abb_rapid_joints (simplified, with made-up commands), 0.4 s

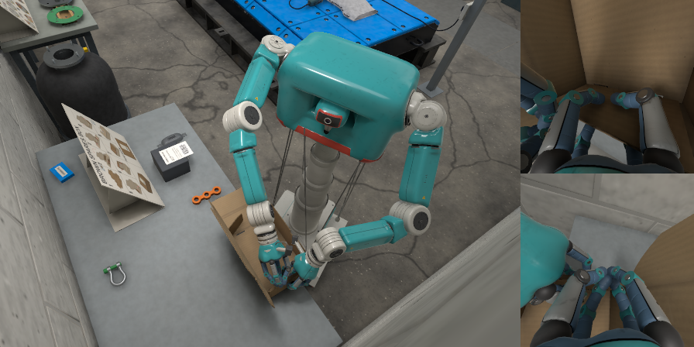R joints 91 7 -116 49 -36 5 -91, 620 114 954, 47 64 -61, 57 -74 -34, 5, tips 0 -9 124, 8 0 125, 0 9 125, 1 0 118. L joints 42 25 -37 81 40 -69 55, 584 135 896, 44 -27 -86, -89 -28 -37, 14, tips 0 16 118, 14 0 119, 0 -12 119, -10 0 119. Torso joints 527. Base. Camera 965 198 1953, -53 -28 -80, -52 85 5
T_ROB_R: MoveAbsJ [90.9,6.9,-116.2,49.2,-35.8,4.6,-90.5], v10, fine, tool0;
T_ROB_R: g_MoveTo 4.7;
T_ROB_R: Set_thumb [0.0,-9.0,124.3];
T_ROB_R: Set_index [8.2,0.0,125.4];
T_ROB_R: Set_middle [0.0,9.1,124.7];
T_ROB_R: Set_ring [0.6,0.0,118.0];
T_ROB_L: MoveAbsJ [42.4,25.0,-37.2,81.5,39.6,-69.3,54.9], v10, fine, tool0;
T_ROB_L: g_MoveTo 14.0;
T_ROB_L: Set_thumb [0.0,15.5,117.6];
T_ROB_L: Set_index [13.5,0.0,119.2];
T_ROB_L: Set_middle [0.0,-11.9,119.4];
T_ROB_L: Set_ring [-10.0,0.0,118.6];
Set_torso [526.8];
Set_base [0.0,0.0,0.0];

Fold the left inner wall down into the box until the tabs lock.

T_ROB_R: MoveAbsJ [90.5,7.4,-115.0,49.7,-36.4,5.3,-91.4], v20, fine, tool0;
T_ROB_R: g_MoveTo 0.0;
T_ROB_R: Set_thumb [0.0,-2.3,120.8];
T_ROB_R: Set_index [-1.5,0.0,120.7];
T_ROB_R: Set_middle [0.0,-0.5,120.0];
T_ROB_R: Set_ring [-2.1,0.0,119.9];
T_ROB_L: MoveAbsJ [40.9,25.6,-36.9,84.2,38.9,-70.5,56.8], v30, fine, tool0;
T_ROB_L: g_MoveTo 0.5;
T_ROB_L: Set_thumb [0.0,0.7,107.8];
T_ROB_L: Set_index [-17.5,0.0,93.2];
T_ROB_L: Set_middle [0.0,18.5,93.3];
T_ROB_L: Set_ring [19.0,0.0,92.6];
